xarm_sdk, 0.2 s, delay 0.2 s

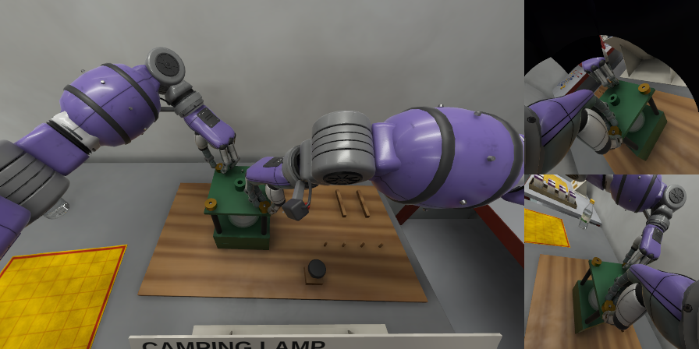R 418 -5 937, 0 0 -100, 67 74 0, 16, tips 14 30 124, 23 62 125, 6 61 125, -10 42 57. L 533 104 937, 0 -1 -100, 44 90 -1, 16, tips 19 -31 124, 23 -63 125, 6 -62 125, -10 -43 56. Base. Head 0 47. Camera 174 0 1288, 68 0 -73, 0 -100 0
right.set_servo_cartesian([417.6, -5.3, 936.7, -179.7, 0.1, 137.8])
right.set_gripper_position(145)
right.move_thumb(14.2, 30.5, 123.9)
right.move_index(23.2, 62.3, 125.2)
right.move_middle(5.6, 61.4, 124.5)
right.move_ring(-10.0, 42.2, 56.8)
left.set_servo_cartesian([533.1, 104.4, 937.2, -179.7, 0.3, 153.9])
left.set_gripper_position(141)
left.move_thumb(18.7, -31.3, 123.8)
left.move_index(23.3, -62.7, 124.8)
left.move_middle(5.6, -61.8, 124.7)
left.move_ring(-9.8, -42.8, 55.5)
base.move(0.0, 0.0, 0.0)
head.move(0.1, 47.0)

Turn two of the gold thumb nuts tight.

right.set_servo_cartesian([417.8, -4.3, 936.6, -180.0, -0.3, 120.3])
right.set_gripper_position(15)
right.move_thumb(17.1, 42.5, 120.9)
right.move_index(22.5, 56.3, 123.3)
right.move_middle(5.6, 58.4, 123.5)
right.move_ring(-10.0, 42.2, 56.4)
left.set_servo_cartesian([532.6, 104.0, 937.3, -180.0, 0.1, 136.6])
left.set_gripper_position(0)
left.move_thumb(12.2, -50.0, 117.2)
left.move_index(22.2, -56.3, 122.4)
left.move_middle(5.5, -54.8, 121.7)
left.move_ring(-9.8, -42.4, 55.6)
base.move(-0.1, 0.0, 0.0)
